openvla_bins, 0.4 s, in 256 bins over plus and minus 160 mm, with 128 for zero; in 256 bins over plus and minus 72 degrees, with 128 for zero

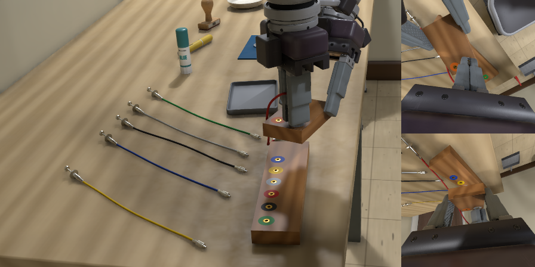R 156 -45 935, -27 96 -9, 82 18 -54, 59. L 128 -28 872, 10 89 44, 37 38 -85, 6. Camera 489, -10 -89 -44

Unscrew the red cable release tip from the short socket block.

128 128 128 128 128 128 125 128 125 127 128 128 128 1
